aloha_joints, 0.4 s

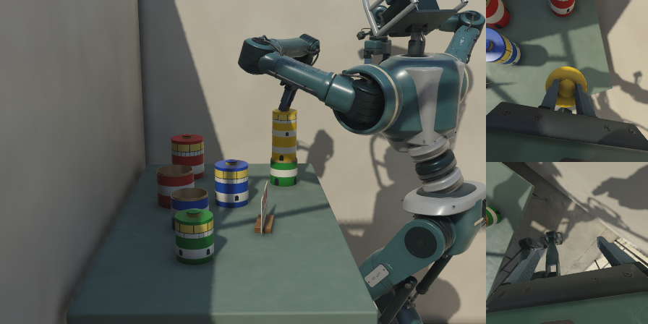R joints -6 120 27 114 -55 95 -146, 340 -340 335, 0 0 -100, 0 -100 0, 110. L joints 110 21 -92 106 -91 93 -81, 448 43 261, 34 9 -94, 26 -97 1, 30. Torso joints 311. Base. Camera -741 1547 602, 65 -71 -27, -74 -67 0
[1.927, 0.368, -1.605, 1.847, -1.585, 1.625, -1.415, 0.27, -0.098, 2.090, 0.479, 1.983, -0.953, 1.659, -2.548, 1.00, 0.311, 0.000, 0.000, 0.000]

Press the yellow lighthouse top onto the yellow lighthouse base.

[1.914, 0.368, -1.614, 1.855, -1.600, 1.615, -1.406, 0.00, -0.097, 2.090, 0.479, 1.983, -0.953, 1.659, -2.548, 1.00, 0.311, 0.000, 0.000, 0.000]
